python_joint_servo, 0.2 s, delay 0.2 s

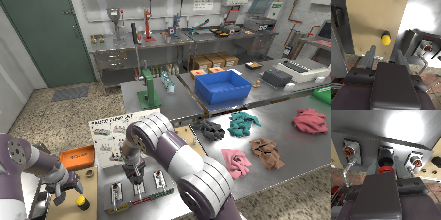R joints -29 35 30 87 0 29 7, 416 10 958, -1 -1 -100, 39 -92 0, 48. L joints 16 20 36 99 0 25 -15, 403 286 995, 0 0 -100, 2 -100 0, 58. Torso joints 815. Base. Camera 24 -22 1701, 73 -21 -65, -28 -96 0
right.servo_j([-0.509, 0.612, 0.524, 1.511, -0.004, 0.505, 0.117])
right.gripper.move(0.048)
left.servo_j([0.274, 0.350, 0.623, 1.720, -0.001, 0.444, -0.253])
left.gripper.move(0.058)
torso.move(0.815)
base.move(0.000, 0.000, 0.000)

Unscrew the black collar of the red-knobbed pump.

right.servo_j([-0.509, 0.608, 0.529, 1.512, -0.003, 0.501, 1.090])
